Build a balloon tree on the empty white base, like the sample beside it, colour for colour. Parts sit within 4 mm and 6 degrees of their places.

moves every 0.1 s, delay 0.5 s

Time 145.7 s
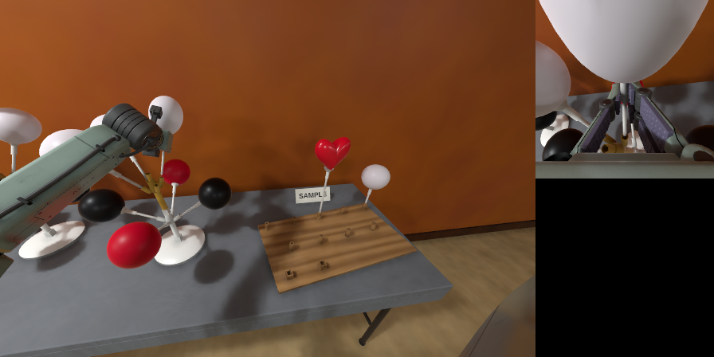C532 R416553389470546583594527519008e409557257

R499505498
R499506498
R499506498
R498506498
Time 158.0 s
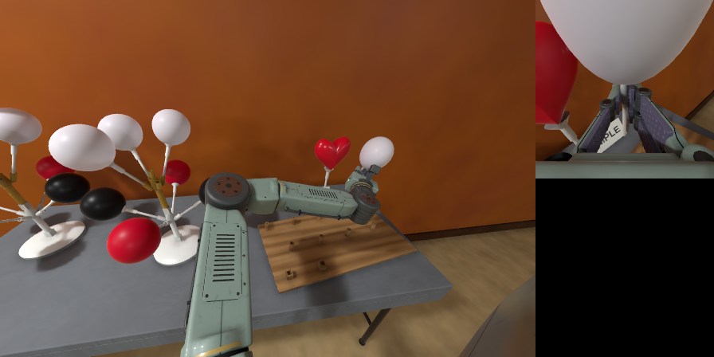C532 R586580398540500592587532462008e471560326

R449485486509506497500
R447486488508505497500
R445486489507504497500
R446487490505504497500
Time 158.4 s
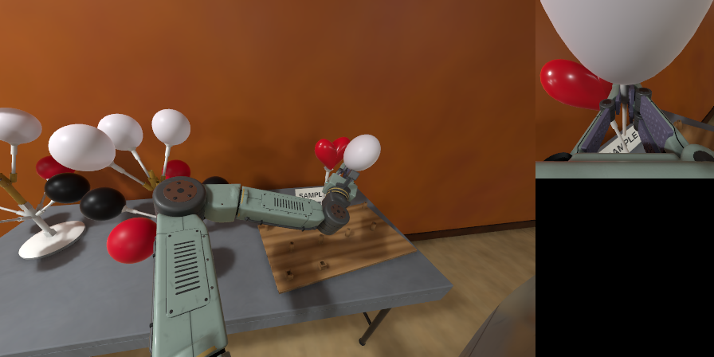C532 R566573388546484587585537462008e449560316

R447488491503503498500e461514451
R445490492502502498500e466513449
R446490493
R445490494500501499500
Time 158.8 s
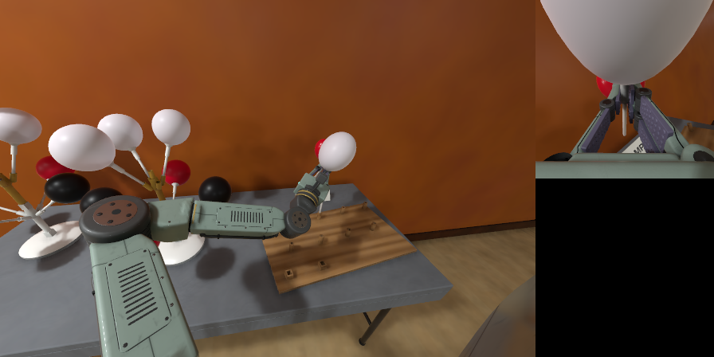C532 R544567382551472581584538461008e427564300

R445490494499500500500
R446491494498499500500
R446491495497498500500
R445491495496497500500
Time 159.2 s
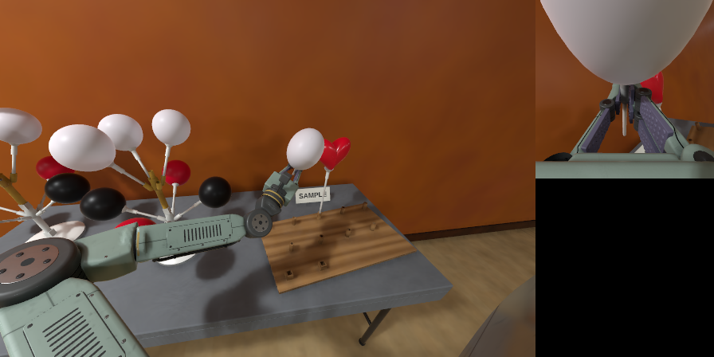C532 R521562378553467578583537459008e413569278

R445491495495497501500
R446491494494496502500
R446492495493495502500
R445492495493494502500
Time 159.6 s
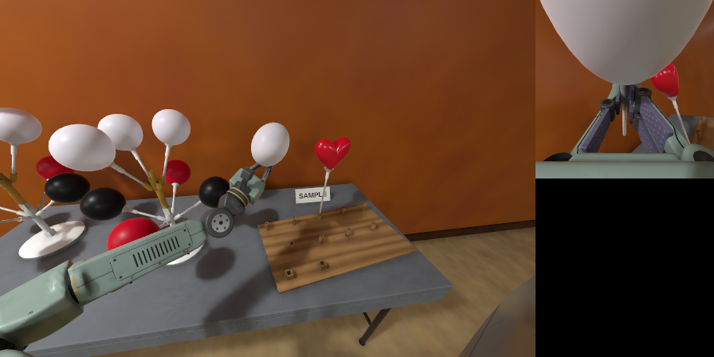C532 R498558375552469579584536459008e405578256

R445492495493494503500
R445492494492493503500
R446492494491493503500
R445493494490492504500
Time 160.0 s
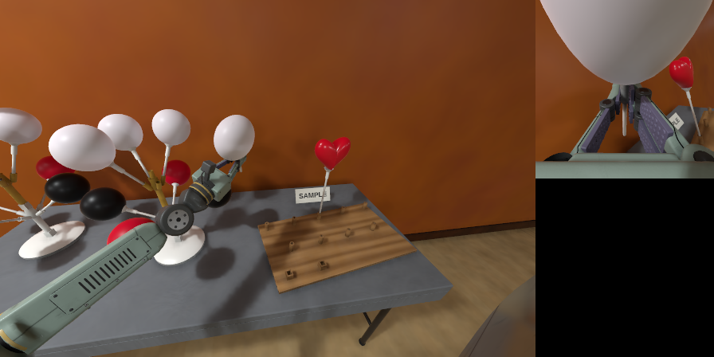C532 R472554372548478585585534461008e404584240

R448494495490491504500
R453494495491491504500
R460496495492493504500
R469499497493494503500
